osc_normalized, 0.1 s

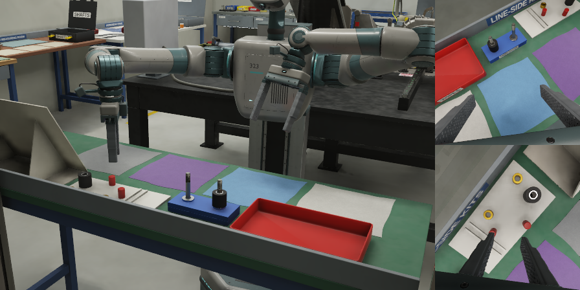R 671 -340 130, 0 0 -100, -91 -41 0, 52. L 482 86 226, 38 -24 -89, -53 -85 0, 128. Base. Camera 1837 370 645, -89 -30 -34, -32 95 1

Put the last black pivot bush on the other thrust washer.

[-0.008, -0.111, -0.015, -0.003, 0.003, -0.060, 0.19, 0.000, -0.002, 0.000, 0.000, 0.000, 0.000, -1.00, 0.000, 0.000, 0.000]
